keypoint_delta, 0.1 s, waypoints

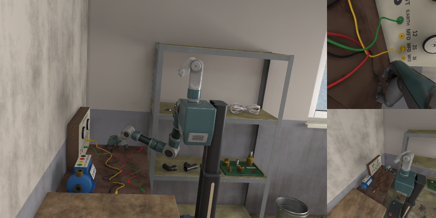R -303 828 1987, -8 80 59, -99 2 -16, 12, tips 17 28 106, 17 66 107, 6 43 74, -10 40 66, -22 39 59. Base. Camera 851, 2 24 97, 100 -8 0

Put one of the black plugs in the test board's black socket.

R500500500496500499505500500t500500500i500500500m500500500r500500500l501500500 B500500501
